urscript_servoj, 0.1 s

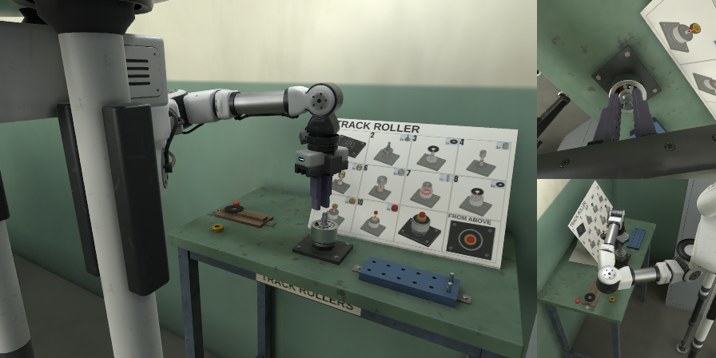R joints -40 96 80 123 80 94 32, 613 -148 108, 1 -1 -100, 90 -43 1, 16. Torso joints 620. Base. Camera -85 -439 387, 82 50 -29, 52 -85 0
servoj([-0.7040, 1.6823, 1.4030, 2.1392, 1.3908, 1.6436, 0.5604])
rq_move(219)
set_torso([0.620])
set_base([0.000, 0.000, 0.0000])

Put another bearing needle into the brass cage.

servoj([-0.6202, 1.7132, 1.3920, 2.1034, 1.3628, 1.6440, 0.4558])
